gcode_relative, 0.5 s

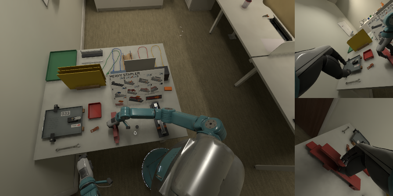R 561 4 904, 0 0 -100, 67 75 0, 13, tips 15 32 124, 21 60 126, 4 61 125. L 485 243 1143, 40 -15 -91, -85 31 -42, 10, tips 15 -29 124, 15 -64 125, 6 -43 74. Base. Camera 251 92 1966, 21 -37 -91, -81 -59 5

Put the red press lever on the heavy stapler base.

T1 G91 G1 X-33.5 Y-36.8 Z42.5 A1.5 B-0.7 C0.5 S0.0
